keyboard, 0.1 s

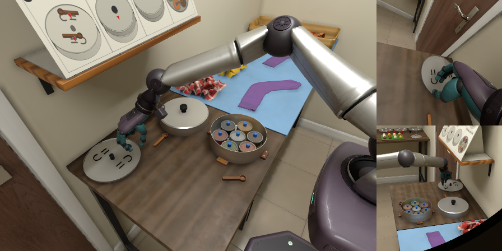R -194 551 513, 1 100 -1, -93 0 -37, 25, tips 15 27 125, 23 67 125, 6 67 125, -10 40 65, -21 39 60. Base. Camera 1465, -2 67 74, 100 3 0

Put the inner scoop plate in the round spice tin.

> a19 f1 s1
